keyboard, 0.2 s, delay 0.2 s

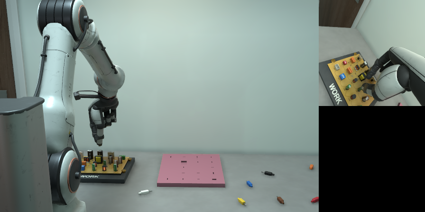R -238 446 1394, 2 100 2, -38 -1 92, 2, tips 30 47 177, 30 84 178, 8 57 91, -14 54 84, -30 54 77. Base. Camera 593, -1 23 97, 100 3 0

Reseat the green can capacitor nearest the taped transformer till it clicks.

> d2 f8 w3 q12 l1 x1
